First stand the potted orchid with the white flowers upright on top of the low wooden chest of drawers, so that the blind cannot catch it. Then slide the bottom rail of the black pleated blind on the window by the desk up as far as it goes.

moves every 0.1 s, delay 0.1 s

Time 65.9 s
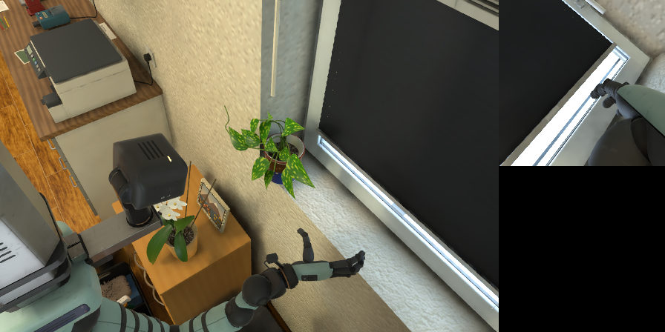C550 R556726377549497587586488451096t515463607i529632604m505633606r481633602l456623585e449788329

R522493522506501504500
R514497520505501504500
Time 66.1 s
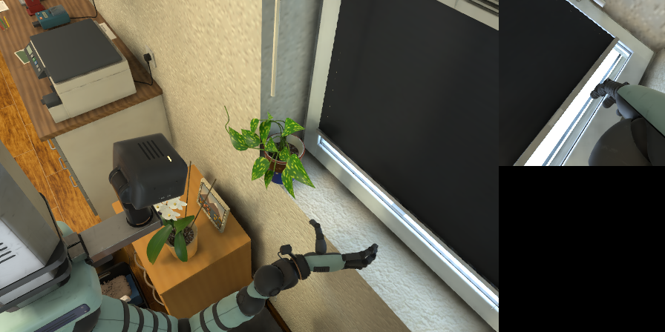C550 R564723381550494586586493449096t515463607i529632604m505633606r481633602l456623585e455785332

R508499516503501503500
R504501510502500502500
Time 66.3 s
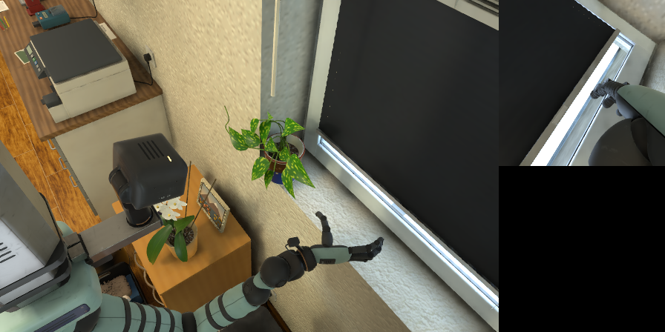C550 R567722386551492586586497449096t515463607i529632604m505633606r481633602l456623585e458782336

hold
hold
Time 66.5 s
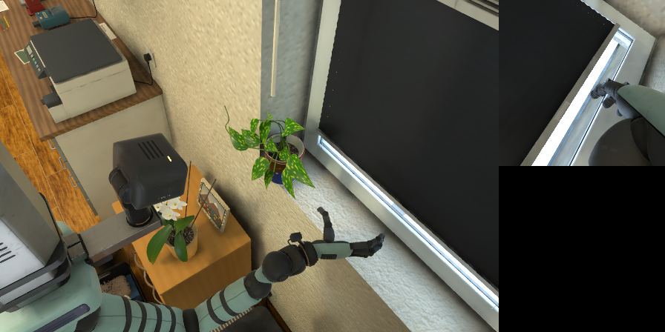C550 R568722388551491586586500449096t515463607i529632604m505633606r481633602l456623585e459782337

hold
Rt505502502i500501500
Rt530522510i500503499m500503501r500501500
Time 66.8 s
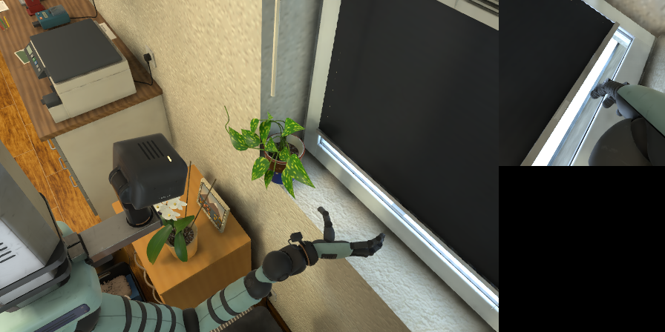C550 R568722388551491586586500449096t515463607i529632604m505633606r481633602l456623585e459782337

Rt559558506i501505497m500511500r500504500
Rt561595486i501509494m500519495r499508498l500501499
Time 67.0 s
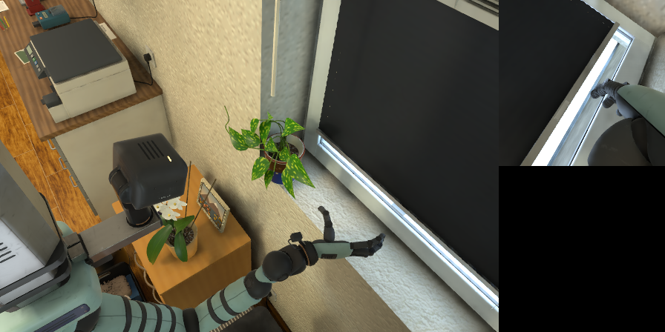C550 R568722388551491586586500449096t523467610i529633604m505634606r481633602l456623585e459782337

Rt524612463m500517494r499508498l500501498
Rt489587462m500507498r499507497l500499501
